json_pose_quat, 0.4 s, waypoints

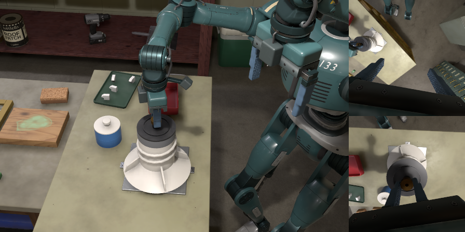R 535 -136 219, -1 1 -100, 35 94 0, 30. L 463 199 532, 0 0 -100, 0 100 0, 110. Base. Camera 924 592 1002, -38 -62 -68, -86 51 1
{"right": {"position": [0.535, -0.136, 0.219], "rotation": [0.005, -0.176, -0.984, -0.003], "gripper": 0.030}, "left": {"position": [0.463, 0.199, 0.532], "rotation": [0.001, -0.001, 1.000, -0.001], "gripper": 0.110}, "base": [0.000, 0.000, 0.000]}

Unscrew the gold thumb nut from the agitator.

{"right": {"position": [0.535, -0.138, 0.222], "rotation": [0.001, 0.260, -0.966, -0.004], "gripper": 0.000}, "left": {"position": [0.463, 0.198, 0.532]}}
